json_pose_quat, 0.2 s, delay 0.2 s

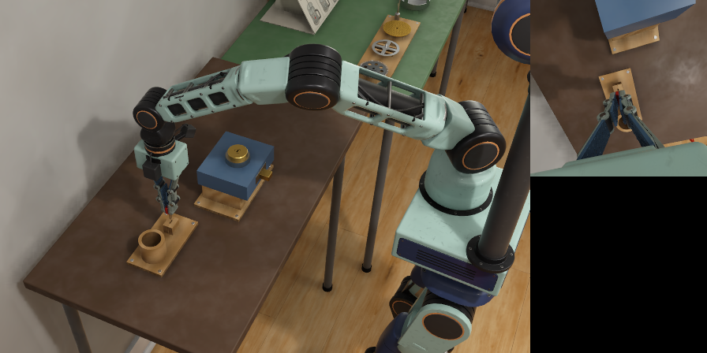R 595 236 95, 0 0 -100, -100 -5 0, 5. Base. Camera -105 1085 1299, 33 -61 -72, -88 -47 0
{"arm": {"position": [0.595, 0.236, 0.095], "rotation": [0.000, 0.726, -0.687, 0.003], "gripper": 0.005}, "base": [0.000, 0.000, 0.000]}

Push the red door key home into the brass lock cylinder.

{"arm": {"position": [0.578, 0.187, 0.150], "rotation": [0.001, 0.726, -0.687, 0.003], "gripper": 0.000}}
